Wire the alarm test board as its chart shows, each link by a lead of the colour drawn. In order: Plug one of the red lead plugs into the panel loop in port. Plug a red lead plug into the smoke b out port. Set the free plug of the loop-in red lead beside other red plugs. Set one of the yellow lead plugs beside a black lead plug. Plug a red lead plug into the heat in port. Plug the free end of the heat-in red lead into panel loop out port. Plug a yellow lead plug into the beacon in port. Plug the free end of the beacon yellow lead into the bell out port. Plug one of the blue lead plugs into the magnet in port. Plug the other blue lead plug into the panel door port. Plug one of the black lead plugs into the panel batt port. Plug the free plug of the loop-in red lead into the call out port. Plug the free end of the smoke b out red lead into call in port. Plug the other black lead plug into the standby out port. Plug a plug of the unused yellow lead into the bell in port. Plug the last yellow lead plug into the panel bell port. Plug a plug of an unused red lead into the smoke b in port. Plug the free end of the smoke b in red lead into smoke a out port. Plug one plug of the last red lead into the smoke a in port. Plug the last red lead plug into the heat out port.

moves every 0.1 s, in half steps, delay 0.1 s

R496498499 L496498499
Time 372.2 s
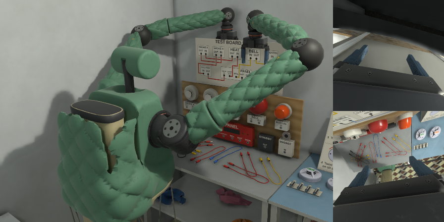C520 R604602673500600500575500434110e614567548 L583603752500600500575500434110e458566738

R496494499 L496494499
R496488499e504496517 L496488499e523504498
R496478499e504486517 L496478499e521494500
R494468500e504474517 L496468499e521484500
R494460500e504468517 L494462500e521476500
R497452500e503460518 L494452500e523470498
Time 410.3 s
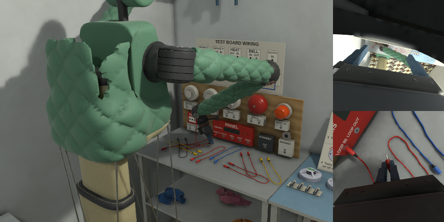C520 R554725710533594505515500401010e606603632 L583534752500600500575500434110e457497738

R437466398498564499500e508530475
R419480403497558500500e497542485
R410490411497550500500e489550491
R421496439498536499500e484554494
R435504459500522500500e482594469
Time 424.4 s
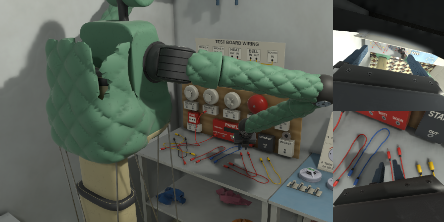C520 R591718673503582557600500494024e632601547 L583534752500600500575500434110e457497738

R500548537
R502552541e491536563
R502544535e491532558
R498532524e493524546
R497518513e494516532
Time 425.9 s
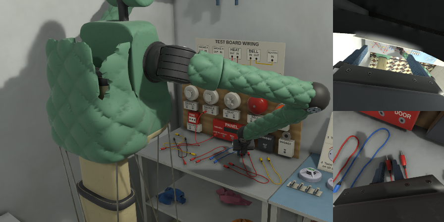C520 R592733684504582558600500494013e630611559 L583534752499600500575500434110e457497738

hold
hold
hold
R493474496498502499500
R482448490498504499500
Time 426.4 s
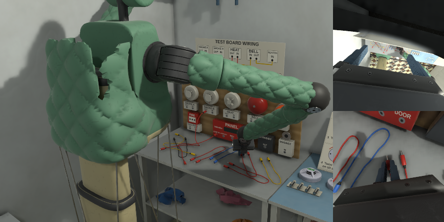C520 R592733683504582558600500494011e630611559 L583534752499600500575500434110e457497738

R459430474500510500500e507478480
R432428456500518500500e502496470
R408432451500524500500e495516475
R394442458500526500500e491532492
R383452478501526498500e487546525
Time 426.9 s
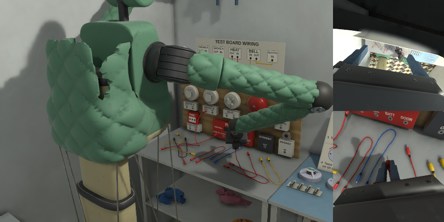C520 R580718676511582556598500482011e630609552 L583534752500600500575500434110e457497738

R387462501501526498500e481558557
R409458536500532500500e480554585
R443448565500536500500e482538602
R497442584501534498500e490510593
R542440587501530498500e496486573
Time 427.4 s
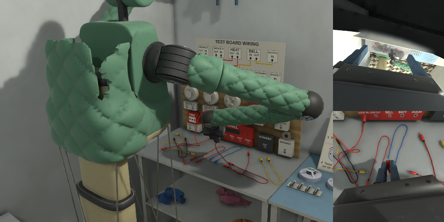C520 R557706679525582552590500457011e626621566 L583534752499600500575500434110e457498738

R569442586500528500500e502474557
R579442587500526500500e502472554
R577454586501522498500e499478551
R577464583501516498500e497478550
R560480566501510498500e495486540
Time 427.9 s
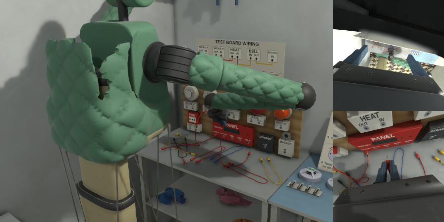C520 R572692702537581545577500436011e625615580 L584534751499600500575500434110e457497738

R538492545e495494527
R519498524
R507498511500500500500
hold
hold
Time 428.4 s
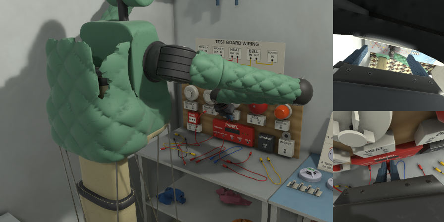C520 R582691713539581543574500433011e625613586 L583534752500600500575500434110e457497738

R498496499
hold
hold
hold
hold
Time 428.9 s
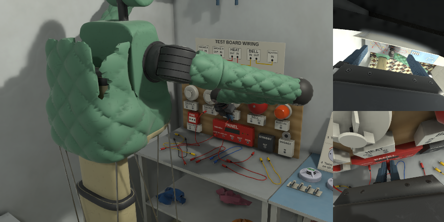C520 R583690713539581543574500433011e625613585 L583534752499600500575500434110e457497738

hold
hold
R500498503499500502500
R504498508
R508498512
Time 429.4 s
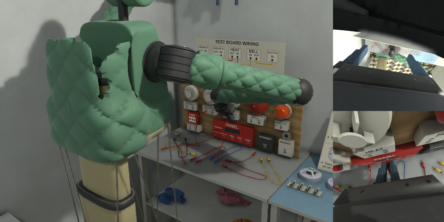C520 R583691713539582543574500433011e625613586 L583534752500600500575500434110e457497738

R510496513
R511496515
R510496516
R513496519
R514496517e497496519
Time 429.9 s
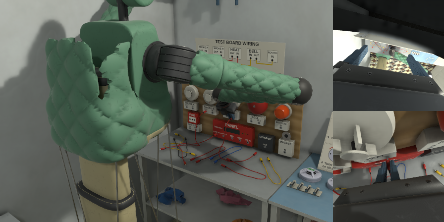C520 R585691716538582542574500433011e625613587 L583534752499600500575500434110e457497738

R513498516
hold
R503496505
R500496503
hold
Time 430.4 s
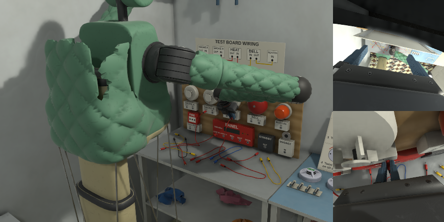C520 R587691718538582542574500433011e625612588 L583534751499600500575500434110e458498738

hold
R500496503
hold
hold
hold
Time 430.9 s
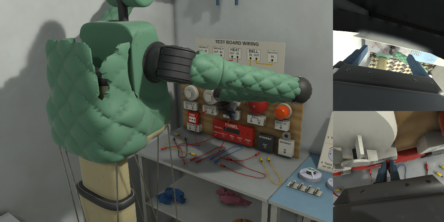C520 R587691718538582542574500433011e625612588 L583534752500600500575500434110e457497738

hold
R496496499
R493496496
hold
hold
